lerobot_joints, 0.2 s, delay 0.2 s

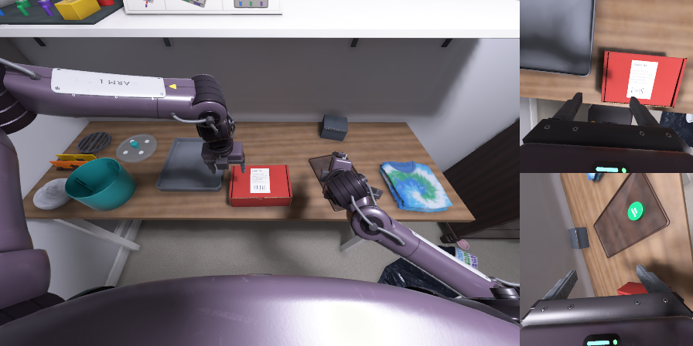R joints 3 53 -37 135 25 -82 -44, 474 -236 196, 71 -22 -67, -65 17 -74, 110. L joints 110 29 -115 106 -69 5 -13, 485 105 197, 14 0 -99, 2 -100 0, 88. Torso joints 777. Base. Head 0 54. Camera 128 -1 678, 58 0 -81, 0 -100 0
{"right_j1.pos": 2.9, "right_j2.pos": 52.8, "right_j3.pos": -36.6, "right_j4.pos": 135.2, "right_j5.pos": 25.2, "right_j6.pos": -81.6, "right_j7.pos": -43.7, "right_grip.pos": 100, "left_j1.pos": 110.4, "left_j2.pos": 28.9, "left_j3.pos": -115.0, "left_j4.pos": 105.8, "left_j5.pos": -69.1, "left_j6.pos": 5.3, "left_j7.pos": -13.3, "left_grip.pos": 80, "t1.pos": 777.0, "forward.pos": 0.0, "left.pos": 0.0, "turn_left.pos": 0.0, "pan.pos": 0.1, "tilt.pos": 54.4}

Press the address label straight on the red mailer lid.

{"right_j1.pos": 3.4, "right_j2.pos": 53.2, "right_j3.pos": -35.9, "right_j4.pos": 135.3, "right_j5.pos": 21.1, "right_j6.pos": -82.5, "right_j7.pos": -40.0, "right_grip.pos": 100, "left_j1.pos": 110.5, "left_j2.pos": 28.9, "left_j3.pos": -114.9, "left_j4.pos": 105.8, "left_j5.pos": -69.2, "left_j6.pos": 5.4, "left_j7.pos": -13.3, "left_grip.pos": 80, "t1.pos": 775.8, "forward.pos": -0.1, "left.pos": 0.0, "turn_left.pos": 0.0, "pan.pos": 0.0, "tilt.pos": 54.4}
